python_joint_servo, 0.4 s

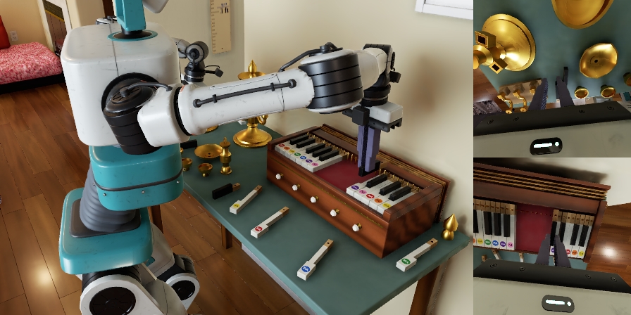R joints 106 26 -110 76 -75 77 30, 567 -152 164, 8 2 -100, 29 -96 0, 11. L joints 99 99 -112 129 -96 90 -138, 237 425 70, -19 3 -98, 20 -98 -7, 24. Torso joints 327. Base. Camera 27 -876 658, 25 84 -48, 96 -29 -2
right.servo_j([1.850, 0.451, -1.928, 1.330, -1.313, 1.343, 0.525])
right.gripper.move(0.011)
left.servo_j([1.723, 1.726, -1.962, 2.243, -1.675, 1.578, -2.401])
left.gripper.move(0.024)
torso.move(0.327)
base.move(0.000, 0.000, 0.000)

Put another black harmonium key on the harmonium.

right.servo_j([1.840, 0.454, -1.930, 1.336, -1.320, 1.332, 0.521])
right.gripper.move(0.000)
